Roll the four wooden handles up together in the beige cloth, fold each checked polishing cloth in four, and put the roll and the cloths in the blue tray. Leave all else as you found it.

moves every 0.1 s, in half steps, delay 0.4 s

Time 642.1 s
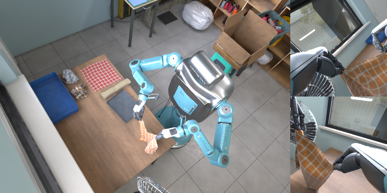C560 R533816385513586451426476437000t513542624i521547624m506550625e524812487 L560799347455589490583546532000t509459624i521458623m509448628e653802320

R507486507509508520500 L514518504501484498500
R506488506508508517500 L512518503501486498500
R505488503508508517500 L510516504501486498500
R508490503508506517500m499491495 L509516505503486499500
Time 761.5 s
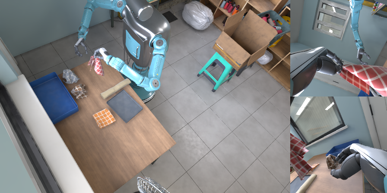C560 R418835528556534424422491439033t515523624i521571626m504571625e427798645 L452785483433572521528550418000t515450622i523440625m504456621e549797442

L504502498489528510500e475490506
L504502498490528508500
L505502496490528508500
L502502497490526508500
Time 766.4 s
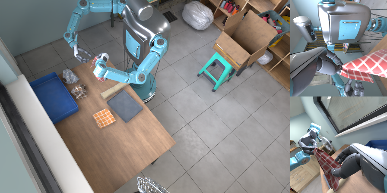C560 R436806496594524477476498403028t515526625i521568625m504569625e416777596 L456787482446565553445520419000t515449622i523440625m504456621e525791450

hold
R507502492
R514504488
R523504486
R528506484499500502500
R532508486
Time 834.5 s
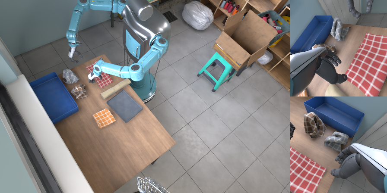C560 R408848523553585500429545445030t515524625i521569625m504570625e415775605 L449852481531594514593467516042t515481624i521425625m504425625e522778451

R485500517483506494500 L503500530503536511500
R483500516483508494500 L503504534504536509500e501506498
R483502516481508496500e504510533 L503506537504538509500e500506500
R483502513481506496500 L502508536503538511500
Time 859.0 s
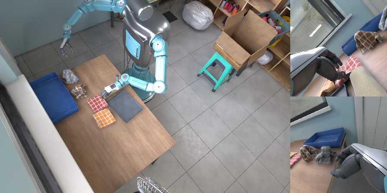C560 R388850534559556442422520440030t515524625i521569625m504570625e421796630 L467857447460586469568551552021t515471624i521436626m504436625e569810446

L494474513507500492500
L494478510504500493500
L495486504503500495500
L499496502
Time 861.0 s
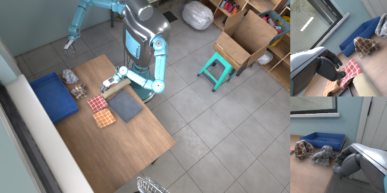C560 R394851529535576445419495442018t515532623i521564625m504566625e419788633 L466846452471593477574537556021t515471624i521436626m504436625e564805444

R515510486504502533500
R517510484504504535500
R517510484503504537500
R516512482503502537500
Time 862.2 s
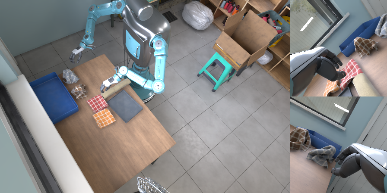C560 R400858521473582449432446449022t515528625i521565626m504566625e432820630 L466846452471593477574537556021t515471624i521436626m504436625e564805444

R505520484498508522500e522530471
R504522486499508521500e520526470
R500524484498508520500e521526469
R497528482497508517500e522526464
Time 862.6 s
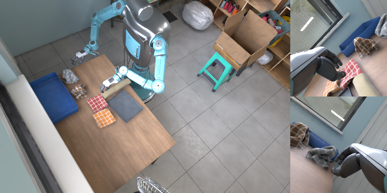C560 R401862518457575450439435455022t515528625i521565626m504566625e438829625 L466846452471593477574537556021t515471624i521436626m504436625e564805444

R495524485500506512500
R498512492501504505500
hold
hold
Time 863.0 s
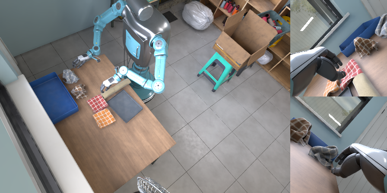C560 R401866514443567452447426459022t515528625i521565626m504566625e443835618 L466846452471593477574537556021t515471624i521436626m504436625e564805444

hold
R498500499
R495500497
R492500493
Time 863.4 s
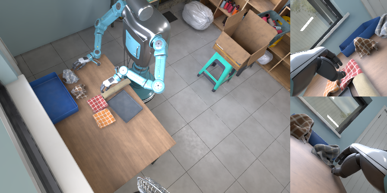C560 R400868513439565454449424460022t515528625i521565626m504566625e444836616 L466846452471593477574537556021t515471624i521436626m504436625e564805444

R491502492498500499500
R491502492
R491500492
R491500492
R491500492t500499500
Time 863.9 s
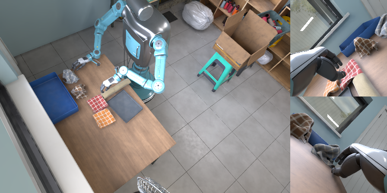C560 R399868512439565454449424460022t515528624i521565626m504566625e443836614 L466846452471593477574537556021t515471624i521436626m504436625e564805444

R491500492
R490500494
R490500494
R491500492
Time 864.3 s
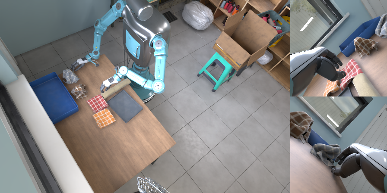C560 R397869510440565453449424461021t515529624i521565626m504566625e443836613 L466846452471593477574537556021t515471624i521436626m504436625e564805444

R491500492
R491500492t500499500
R491500492
R493500496
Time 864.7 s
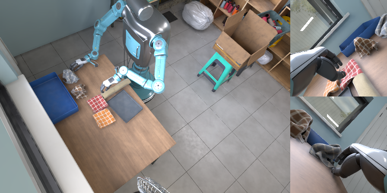C560 R395869509440565453449424461021t515529624i521565626m504566625e443836611 L466846452471593477574537556021t515471624i521436626m504436625e564805444

R497500498
hold
hold
hold
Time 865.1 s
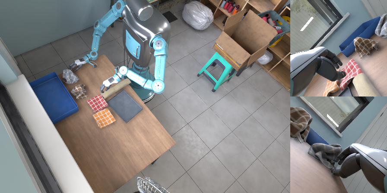C560 R393868507440565453449424461022t515528624i521565626m504566625e442835609 L466846452471593477574537556021t515471624i521436626m504436625e564805444

R498502499
R496502495
R494500494500498500500t500499501
R495500497
R497500498501500503500
hold
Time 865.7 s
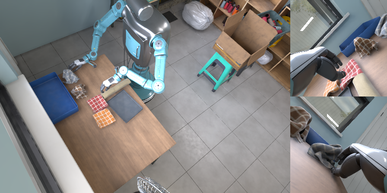C560 R393869507440565453449424461022t515529624i521565626m504566625e442835608 L466846452471593477574537556021t515471624i521436626m504436625e564805444

R500500500500500500500
hold
Rt499498500
Rt500503500i500496500m500498500
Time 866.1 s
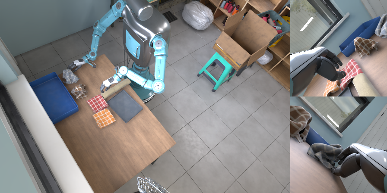C560 R392868506439564453450423460021t515529625i521565626m504566625e442835608 L466846452471593477574537556021t515471624i521436626m504436625e564805444

Rt500506500i500494500m500495500
Ri500494500
Rt500506500i500494500m500495500
Rt500506500i500494500m500495500
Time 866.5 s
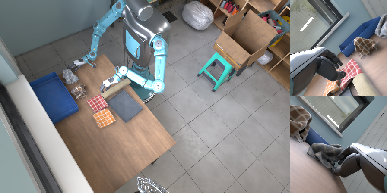C560 R392868506440564453449423460021t515529625i521564626m504565625e442835608 L466846452471593477574537556021t515471624i521436626m504436625e564805444

Rt500506499i500494499m500495500
Rt500506499i500493499m500495500
Rt500505500i500494500m500495500
Rm500495500
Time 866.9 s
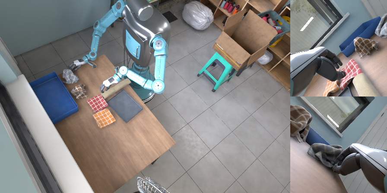C560 R392869506440564453449423460006t515536625i521556626m504559625e442835608 L466846452471593477574537556021t515471624i521436626m504436625e564805444

Rt500507500i500494499m500495500
Rt500506499m500494499
Rt501507497i499495498m500498499
Rt501516495i498489496m500494497
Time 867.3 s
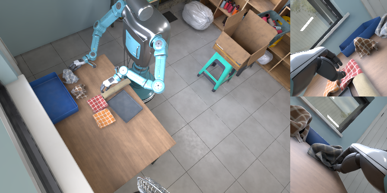C560 R392868506440564453449423460000t515539625i521552626m504553626e442835608 L466846452471593477574537556021t515471624i521436626m504436625e564805444

Rt502524491i498484493m501492496
Rt503527490i498483492m501492496
hold
Ri501483493
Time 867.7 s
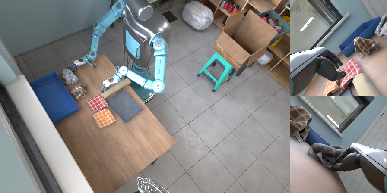C560 R392868506440564453449423460000t515539626i521551626m504551626e442835608 L466846452471593477574537556021t515471624i521436626m504436625e564805444

hold
hold
hold
hold
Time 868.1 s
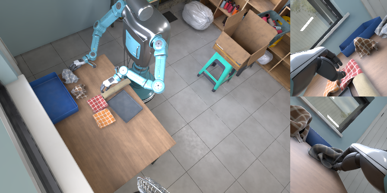C560 R392868506440564453449423460000t515541626i521550626m504550626e442835608 L466846452471593477574537556021t515471624i521436626m504436625e564805444

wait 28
R500498500 L500500500502500501500m500499500
R511488502 L500496500507502504500t500505500i500495500m500495500
R521474504 L500492500514506508500
R527468505e493494515 L500490500517508510500
R527466505 L500492500519508511500
R526462504 L500492500520506510500
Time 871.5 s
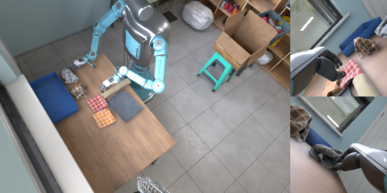C560 R393867506440564453449423460000t514541626i520550625m504550626e442835609 L466846452470593479574537557023t515472624i521435626m504434625e565805443

R528458503500498500500 L499490502520506510500
R529456501499494497500 L497488501519508511500
R531452503499490497500 L496490502519508511500e519484495
R531448503499490497500 L495488504522508511500
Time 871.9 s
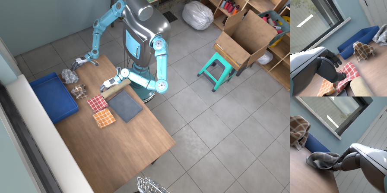C560 R398860507440564453449423460000t514541626i520549625m504550626e441834612 L466844453462592494574535558030t515476624i521431626m504431625e571803443

R532444501499488497500e482478515 L494486506523508512500
R534438497499486497500e478474513 L494486506525508513500
R536436498499486497500e478476510 L496488507525508513500
R536434498500486496500e477476507 L494488506525510513500
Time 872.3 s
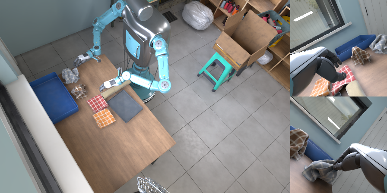C560 R405850508444565449450424458000t514541626i520549625m504550626e439832616 L465841454455589509575532558030t515476624i521431626m504431625e575800442

R534430497500486496500e477472503 L493486508526510516500
R533428496500484496500e476470502 L493484508526510516500
R534428495500484496500e475468499 L493486508527510514500
R534428495499482497500e474466496 L492488509527510514500
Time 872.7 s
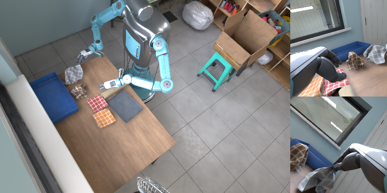C560 R413836507451567444453425453000t514541626i520549625m504550626e434827618 L463838457448581529576528559030t515476624i521431626m504431625e578798442

R532428494499482497500e474464493 L492488509527510514500
R529430494500484496500e473462491 L493490508527508514500
R525430494500484496500e474460489 L493490508524508515500
R520432494499484497500e476460493 L495494509522508513500
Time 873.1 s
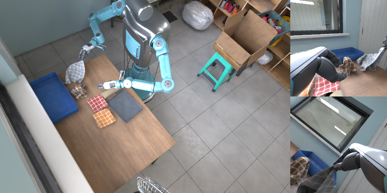C560 R421820506460568439457427447000t514541626i520549625m504550626e429820618 L461834459443567547577525558030t515476624i521431626m504431625e579797442

R516436496498484496500e480458495 L494496506523508512500
R514438497499484495500 L495496504521508508500
R511442497500484496500 L495498504519508507500
R508446498499484497500 L495498504517508506500
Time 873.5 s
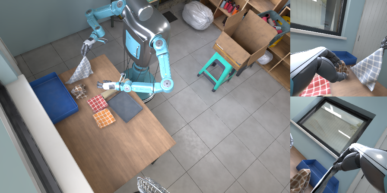C560 R427806505469569434462428442000t514541626i520549625m504550626e423812615 L460832462440551562579522558030t515476624i521431626m504431625e577795441

R505448499499486497500 L495500504517506506500
R505452499499486497500 L496500502516506505500
R504454498499486497500 L498500503514506504500
R504456498499488497500 L498500503514506504500
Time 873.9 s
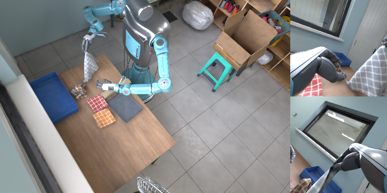C560 R430793504479569431467428439000t514541626i520549625m504550626e420803615 L459831463442537572581518556030t515476624i521431626m504431625e572791440

R503460499499488497500 L498502503512504503500
R501476498 L499502502508502502500
hold
hold
